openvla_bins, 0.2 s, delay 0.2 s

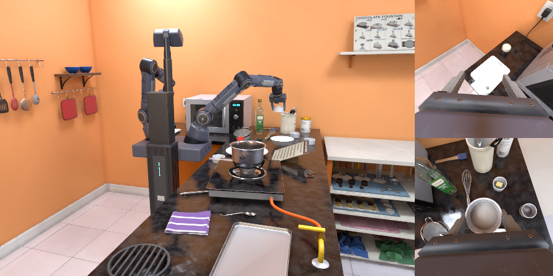R 517 -213 2201, 23 74 64, 90 9 -43, 73. L -340 -288 2388, -29 54 79, 91 -11 40, 88. Base. Camera 1430, -1 -97 -24

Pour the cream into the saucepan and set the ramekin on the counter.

103 105 144 129 101 123 156 128 128 128 128 128 128 204 128 128 128
